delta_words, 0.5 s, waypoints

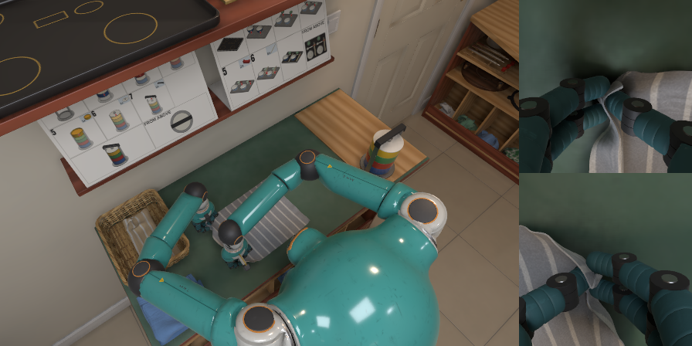R -105 1107 388, 0 100 0, -81 0 -59, 0, tips 0 -16 143, 12 -6 143, -12 -6 144. L -225 1131 535, -1 100 1, 78 0 63, 0, tips 0 9 144, 12 -5 147, -12 -5 145. Base. Camera 1148, -2 83 56, 100 3 0

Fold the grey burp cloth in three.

R right 12 up 5 away 8 tipright 1t500523488i500483489m500483489 L right 15 up 11 away 11 tipright 1 open 1t500471482i500524486m500521488 B500500500
